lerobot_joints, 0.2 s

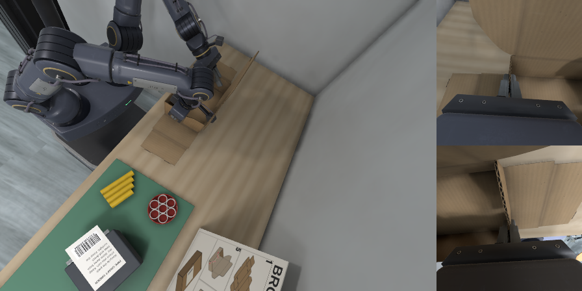R joints -35 50 -3 56 -6 101 29, 460 39 821, -29 -4 -96, 12 -99 0, 3. L joints -13 -1 -8 119 -64 24 53, 495 266 840, 74 9 -66, 12 -99 0, 3. Torso joints 250. Base. Camera 688 -296 1461, -6 47 -88, 80 55 24
{"right_j1.pos": -35.5, "right_j2.pos": 49.9, "right_j3.pos": -3.1, "right_j4.pos": 55.5, "right_j5.pos": -6.2, "right_j6.pos": 100.7, "right_j7.pos": 29.1, "right_grip.pos": 3, "left_j1.pos": -12.8, "left_j2.pos": -1.1, "left_j3.pos": -8.0, "left_j4.pos": 119.1, "left_j5.pos": -63.5, "left_j6.pos": 24.5, "left_j7.pos": 53.3, "left_grip.pos": 3, "t1.pos": 249.6, "forward.pos": 0.0, "left.pos": 0.0, "turn_left.pos": 0.0}

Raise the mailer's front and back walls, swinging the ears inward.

{"right_j1.pos": -35.6, "right_j2.pos": 50.1, "right_j3.pos": -3.4, "right_j4.pos": 55.9, "right_j5.pos": -6.4, "right_j6.pos": 99.2, "right_j7.pos": 29.6, "right_grip.pos": 4, "left_j1.pos": -12.7, "left_j2.pos": -1.5, "left_j3.pos": -8.0, "left_j4.pos": 121.0, "left_j5.pos": -62.8, "left_j6.pos": 24.4, "left_j7.pos": 52.8, "left_grip.pos": 4, "t1.pos": 249.0, "forward.pos": -0.1, "left.pos": -0.1, "turn_left.pos": 0.0}
